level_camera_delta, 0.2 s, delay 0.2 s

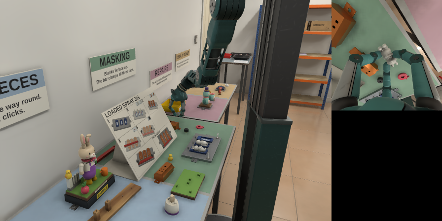R 83 547 1374, 0 100 1, 100 0 -8, 27, tips 0 -22 152, 20 12 152, -18 10 151. Base. Camera 601, 0 36 93, 100 0 0

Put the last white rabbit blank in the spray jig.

R516463473517445487485t500507497i489492495m506498498 B500500500
